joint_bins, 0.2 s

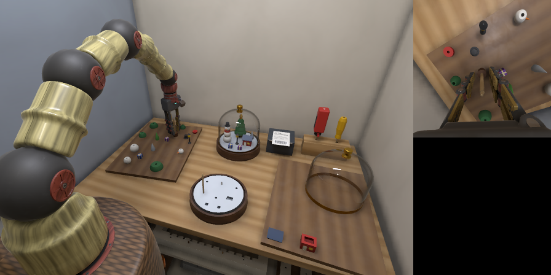R joints -6 55 15 57 0 53 -60, 792 83 58, -1 0 -100, -92 40 1, 38. Torso joints 285. Base. Camera -164 -379 668, 81 24 -54, 27 -96 -3

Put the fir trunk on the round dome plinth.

128 131 129 126 128 126 128 73 128 128 128 128
